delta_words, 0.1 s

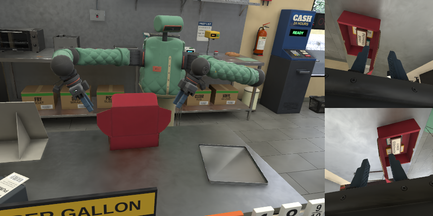R -297 408 969, 46 88 12, -25 0 97, 40. L 99 408 1073, -46 88 -12, 25 0 -97, 40. Base. Camera 1445, 2 38 93, 100 -6 0

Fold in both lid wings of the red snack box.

R right 9 down 15 away 3 tipaway 0 L left 8 down 16 near 1 B500500500
